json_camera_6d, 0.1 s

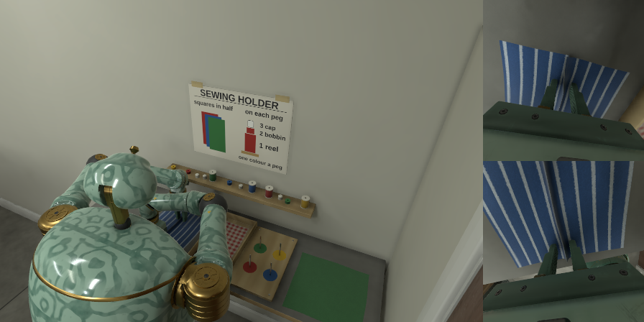R -346 328 1230, 0 85 53, 89 25 -39, 24. L -264 249 1356, -1 85 53, 89 25 -39, 25. Base. Camera 1749, 1 -85 -53
{"right": {"position": [-0.346, 0.328, 1.230], "rotation": [0.466, -0.473, 0.748, 0.885, 0.249, -0.394], "gripper": 0.024}, "left": {"position": [-0.264, 0.249, 1.356], "rotation": [0.459, -0.472, 0.753, 0.888, 0.249, -0.386], "gripper": 0.025}, "base": [0.000, 0.000, 0.000]}

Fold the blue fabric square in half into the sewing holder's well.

{"right": {"position": [-0.346, 0.330, 1.232], "rotation": [0.465, -0.477, 0.745, 0.885, 0.243, -0.397], "gripper": 0.015}, "left": {"position": [-0.265, 0.251, 1.357], "rotation": [0.459, -0.467, 0.756, 0.888, 0.255, -0.382], "gripper": 0.014}, "base": [0.000, 0.000, 0.000]}
